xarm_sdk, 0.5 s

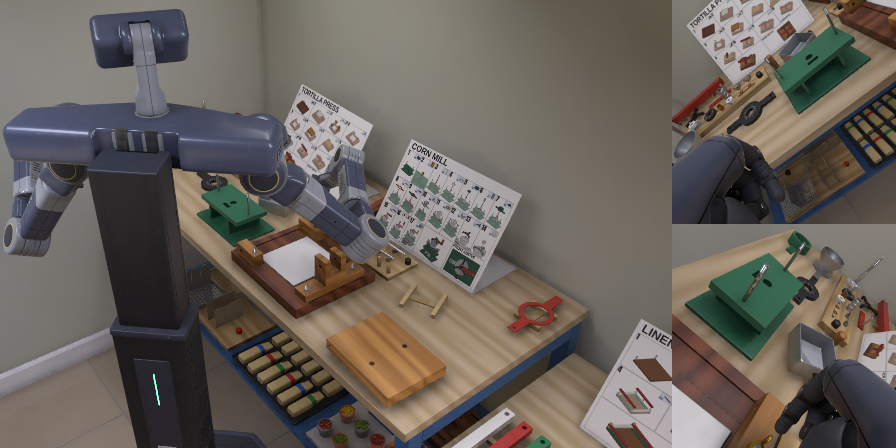R 471 -278 126, 0 0 -100, 65 76 0, 7, tips 16 31 124, 15 62 125, 7 44 75, -10 40 66, -21 39 59. L 390 366 207, 0 0 -100, -70 71 0, 9, tips 18 -30 107, 18 -64 108, 7 -44 74, -10 -40 66, -21 -39 60. Base. Camera -1198 -497 1172, 83 8 -54, 10 -99 1
right.set_servo_cartesian([470.5, -277.6, 125.5, -179.8, 0.0, 139.4])
right.set_gripper_position(61)
right.move_thumb(15.8, 31.3, 124.2)
right.move_index(15.4, 62.3, 125.3)
right.move_middle(6.5, 43.9, 74.7)
right.move_ring(-10.0, 40.5, 66.2)
right.move_little(-21.4, 39.1, 59.4)
left.set_servo_cartesian([389.5, 366.4, 206.8, 179.9, -0.1, -135.3])
left.set_gripper_position(81)
left.move_thumb(17.7, -29.6, 106.7)
left.move_index(17.7, -64.0, 108.1)
left.move_middle(6.5, -43.6, 73.9)
left.move_ring(-10.2, -40.3, 66.3)
left.move_little(-21.2, -38.9, 59.6)
base.move(0.0, 0.0, 0.0)

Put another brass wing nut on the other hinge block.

right.set_servo_cartesian([490.1, -353.1, 101.4, -180.1, 0.2, 136.7])
right.set_gripper_position(117)
right.move_thumb(15.0, 26.9, 124.6)
right.move_index(15.3, 66.4, 125.8)
right.move_ring(-10.1, 40.5, 66.4)
right.move_little(-21.1, 39.1, 59.4)
left.set_servo_cartesian([389.3, 366.4, 206.9, 179.9, -0.1, -135.3])
left.set_gripper_position(83)
left.move_thumb(17.7, -29.7, 107.3)
left.move_index(17.7, -63.9, 108.0)
left.move_middle(6.5, -43.7, 74.1)
left.move_ring(-10.3, -40.3, 66.3)
left.move_little(-21.4, -39.2, 59.4)
